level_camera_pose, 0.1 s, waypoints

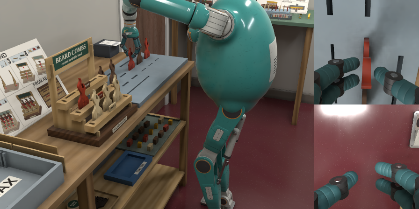R 469 1094 2164, -1 100 2, -38 2 -92, 21, tips 0 -20 146, 12 18 146, -12 18 146. L -139 622 1925, 0 100 1, -92 -1 39, 17, tips 0 18 145, 12 -17 147, -12 -16 146. Base. Camera 1586, 0 43 90, 100 1 0
R617773791499600502462502408021t500500500i500500500m500500500 L465656731500600501408499539017t500500500i500500500m500500500 B500500500

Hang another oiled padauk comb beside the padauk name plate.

R617773791500600502462502408021 L465657731499600500408499539017t500499500m500501500
